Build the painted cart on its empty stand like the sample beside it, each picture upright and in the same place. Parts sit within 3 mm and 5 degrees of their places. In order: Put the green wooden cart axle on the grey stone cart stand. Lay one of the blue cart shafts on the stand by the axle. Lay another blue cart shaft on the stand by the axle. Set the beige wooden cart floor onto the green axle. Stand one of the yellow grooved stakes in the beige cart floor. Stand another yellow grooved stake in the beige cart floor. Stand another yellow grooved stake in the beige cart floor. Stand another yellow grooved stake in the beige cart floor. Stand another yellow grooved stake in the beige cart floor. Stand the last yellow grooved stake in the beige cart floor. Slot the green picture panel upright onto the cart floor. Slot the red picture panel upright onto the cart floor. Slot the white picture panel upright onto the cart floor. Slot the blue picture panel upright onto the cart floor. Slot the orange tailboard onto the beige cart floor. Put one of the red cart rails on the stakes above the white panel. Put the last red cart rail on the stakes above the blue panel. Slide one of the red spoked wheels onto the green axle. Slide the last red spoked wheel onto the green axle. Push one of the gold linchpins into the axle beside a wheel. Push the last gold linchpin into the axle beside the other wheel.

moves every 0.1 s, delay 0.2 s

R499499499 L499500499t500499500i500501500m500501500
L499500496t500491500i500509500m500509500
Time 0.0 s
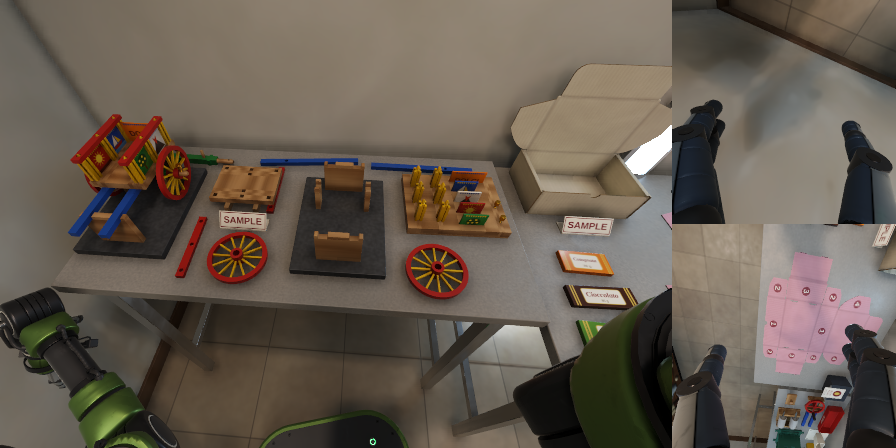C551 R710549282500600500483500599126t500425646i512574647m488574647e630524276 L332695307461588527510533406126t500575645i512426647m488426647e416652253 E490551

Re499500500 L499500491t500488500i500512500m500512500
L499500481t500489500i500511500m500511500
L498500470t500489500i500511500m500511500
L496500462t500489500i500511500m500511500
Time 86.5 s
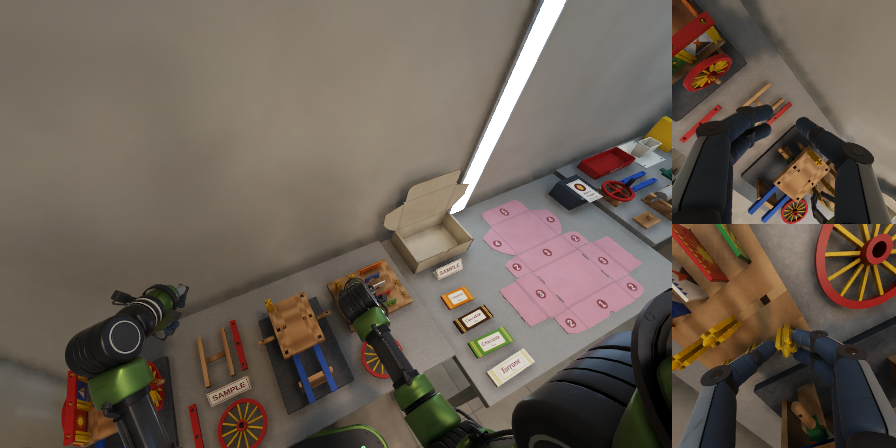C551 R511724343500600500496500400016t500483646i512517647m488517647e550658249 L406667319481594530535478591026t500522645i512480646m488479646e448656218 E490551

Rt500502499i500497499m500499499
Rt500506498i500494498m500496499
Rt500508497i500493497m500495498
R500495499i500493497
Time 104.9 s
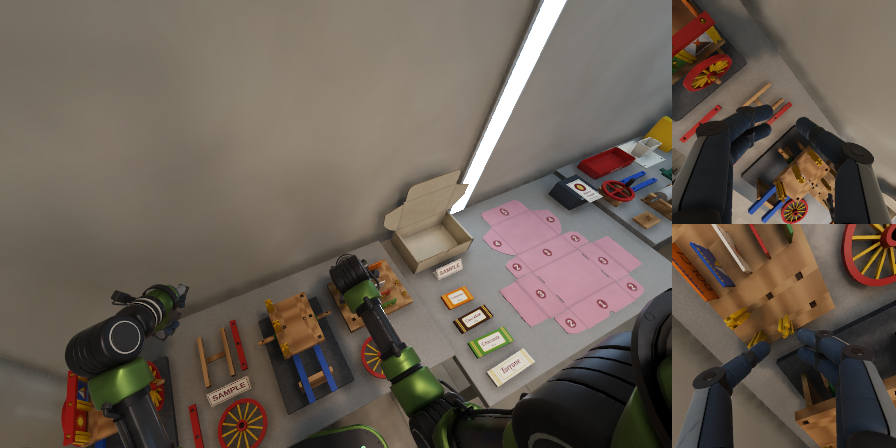C551 R505714355499600501498501400029t500476645i512522647m488522646e544657260 L406667319481594530535478591026t500522645i512480646m488479646e448656218 E490551

R501518499
R500511500t500504500i500495500m500496500
Rt500511500i500488500m500489500
R500501499t500511500m500489500
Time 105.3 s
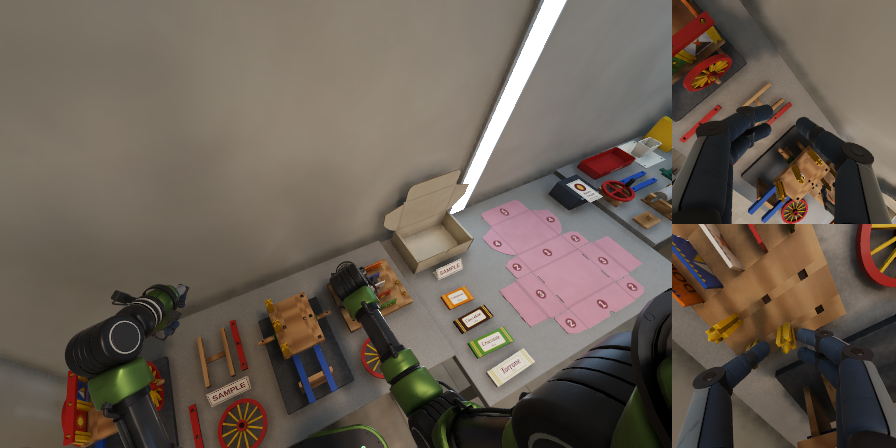C551 R505723355500600501499501400029t500476645i512522647m488522646e544657261 L406667319481594530535478591026t500522645i512480646m488479646e448656218 E490551

Rt500503499i500497499m500497499
Rt500505498i500495498m500496499
Rt500507497i500493497m500496498
hold
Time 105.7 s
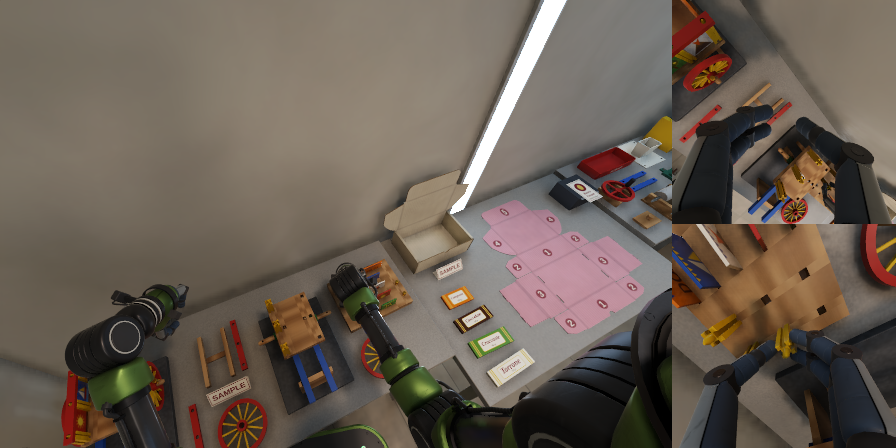C551 R505724355499600501499501400012t500485646i512514647m488513646e544657261 L406667319481594530535478591026t500522645i512480646m488479646e448656218 E490551

R500494499t500507498i500492498m500496499
R500487499t500506498i500492497
R500476499t500503499i500493498m500500501
R497466499
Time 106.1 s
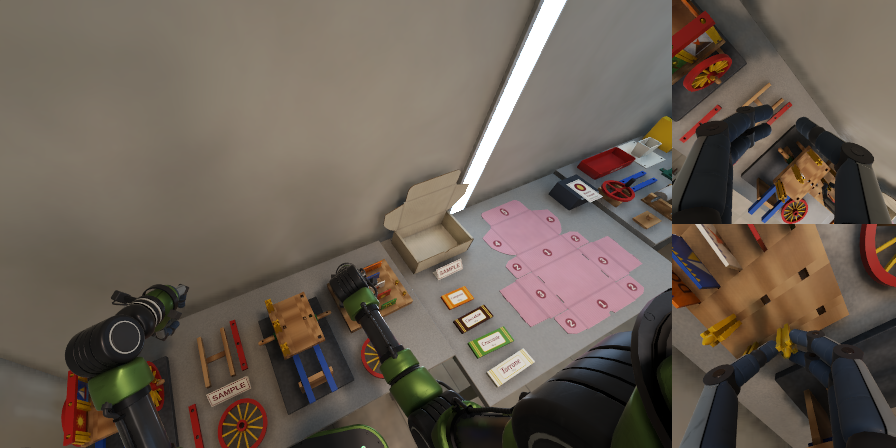C551 R505724355499600501498501400009t500487644i512514647m488511645e544657261 L406667319481594530535478591026t500522645i512480646m488479646e448656218 E490551

R487459498
R473457496m500499499
R457457493499501499500
R445458491
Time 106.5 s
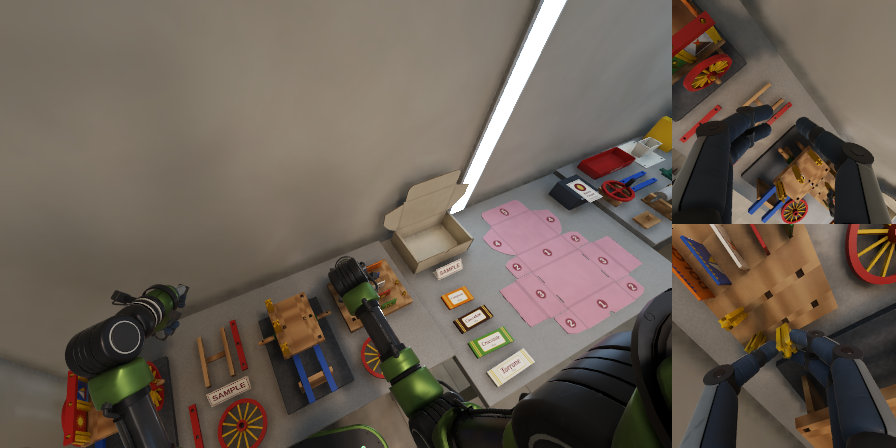C551 R503714355499600501498501400009t500486645i512514647m488511646e544657260 L406667319481594530535478591026t500522645i512480646m488479646e448656218 E490551

R441461491
R445466491500501500500
R455475492
R467483493500501500500
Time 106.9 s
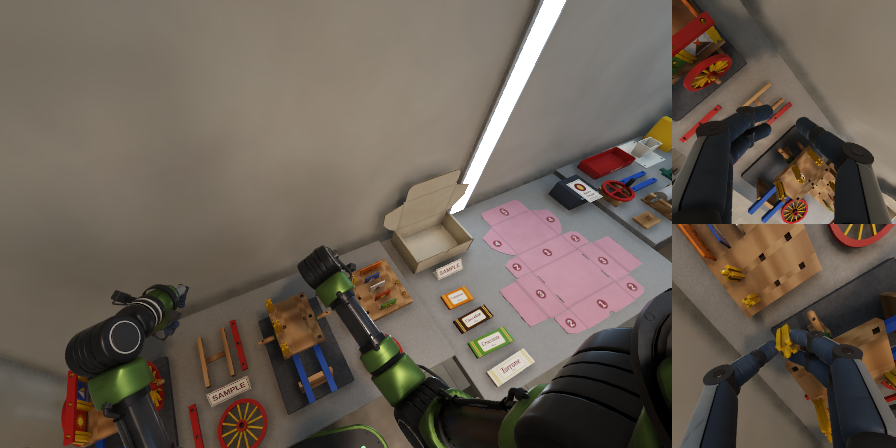C551 R486699353500600500498500400009t500486645i512514647m488510645e537656267 L406667319481594530535478591026t500522645i512480646m488479646e448656218 E490551

R480494496
R490502498
R497507499
R500507499
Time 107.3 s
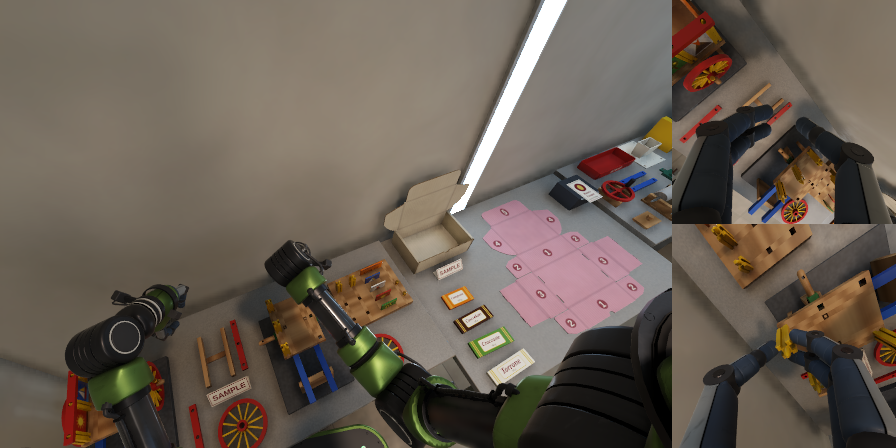C551 R473692351501600501497501400009t500486645i512514647m488510645e530653271 L406667319481594530535478591026t500522645i512480646m488479646e448656218 E490551

R501505499500500501500
R501504499
hold
hold
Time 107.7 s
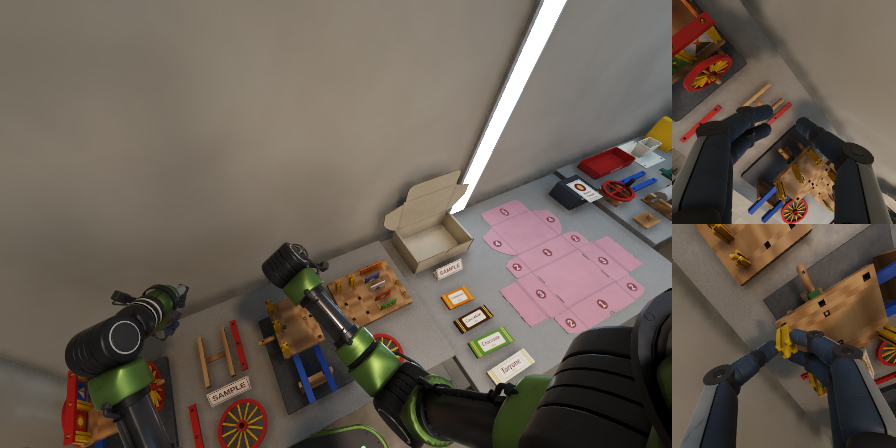C551 R472695351500600500497500400009t500486645i512514647m488510645e530653271 L406667319481594530535478591026t500522645i512480646m488479646e448656218 E490551

hold
R501501500498500499500
R500502501497499499500
R500505501497499499500
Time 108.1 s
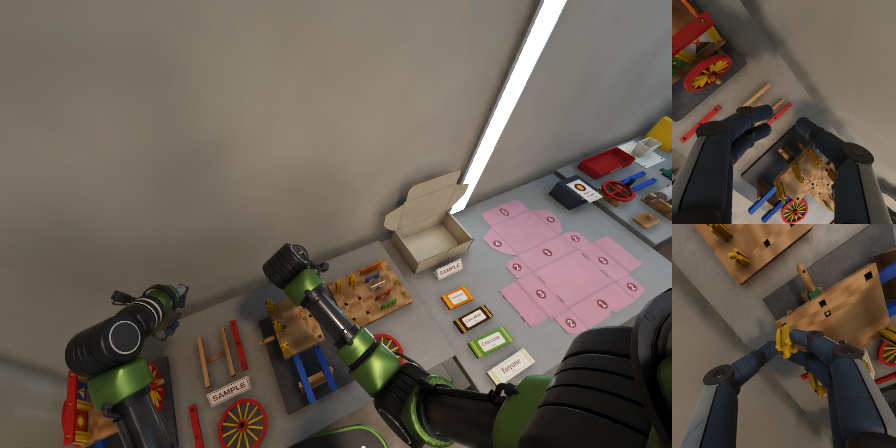C551 R472695351500600500497500400009t500486645i512514647m488510645e530653271 L406667319481594530535478591026t500522645i512480646m488479646e448656218 E490551

R500507501498499499500
R501509499
R501509499
R501508499
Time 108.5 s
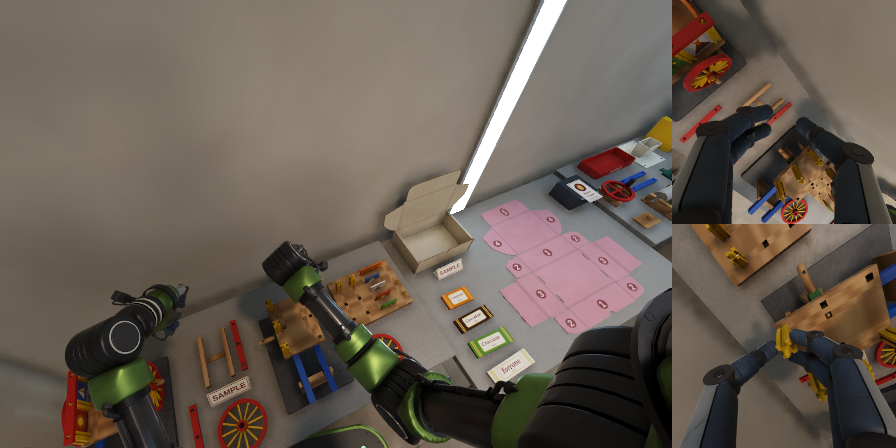C551 R471698351502600497498497400009t500486645i512514647m488510645e529653273 L406667319481594530535478591026t500522645i512480646m488479646e448656218 E490551

R501506499
R501503499
hold
hold
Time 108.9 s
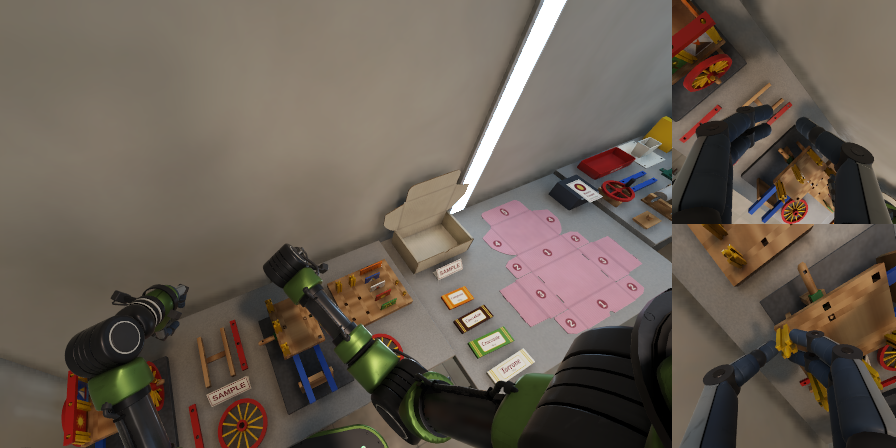C551 R471700351502600497498497400009t500486645i512514647m488510645e529653273 L406667319481594530535478591026t500522645i512480646m488479646e448656218 E490551

hold
Rt500502500i500496499
Rt500501500i500500501
Rt500499500i500502500m500502500
Rt500497499i500503499m500503500
Rt500496500i500504499m500505500
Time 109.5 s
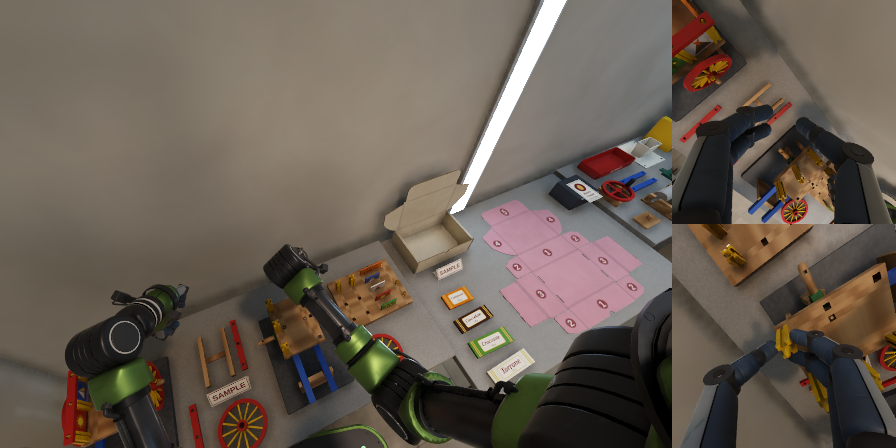C551 R471700351502600497498497400010t500486645i512515647m488510645e529653272 L406667319481594530535478591026t500522645i512480646m488479646e448656218 E490551

Rt500496500i500504500m500505500
Rm500505501
Rt500497501i500502500m500504501
R501497499t500496501i500503500m500506501
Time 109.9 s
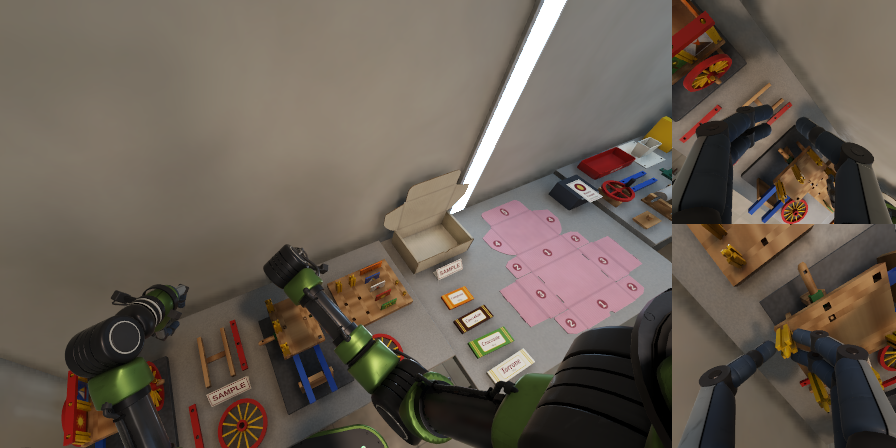C551 R472700351502600497498497400017t500482645i512519647m488515645e529653272 L406667319481594530535478591026t500522645i512480646m488479646e448656218 E490551

R501493500
R500486500t500497500
R500477500
R504471504500500501500m500501500
